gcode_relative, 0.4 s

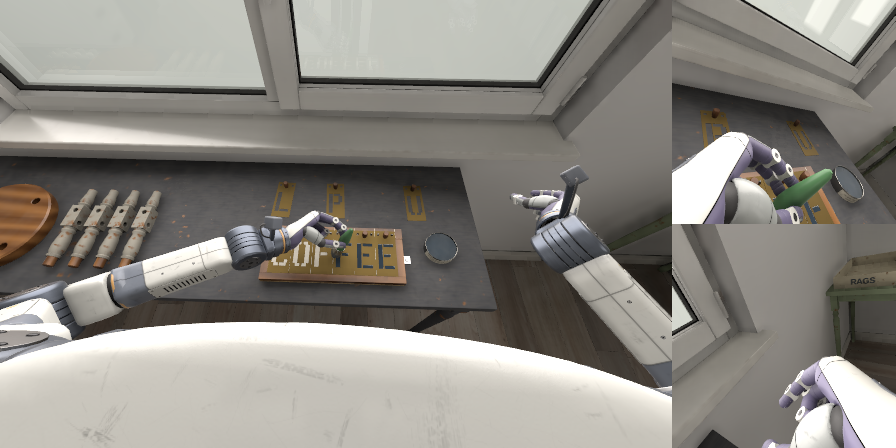R 498 -400 957, 74 20 -64, 26 -96 0, 21, tips 15 22 124, 15 72 125, 6 43 74, -10 40 66, -22 39 60. L 402 11 874, -15 -89 -43, -99 11 10, 15, tips 16 -31 125, 24 -60 126, 6 -61 125, -10 -43 56, -22 -42 51. Base. Head 4 60. Camera 116 4 1439, 50 4 -87, 7 -100 0

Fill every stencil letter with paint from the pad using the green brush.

T1 G91 G1 X0.0 Y0.0 Z0.0 A0.0 B0.0 C0.0 S20.7
T2 G91 G1 X12.0 Y0.8 Z8.2 A0.0 B0.0 C0.0 S0.4
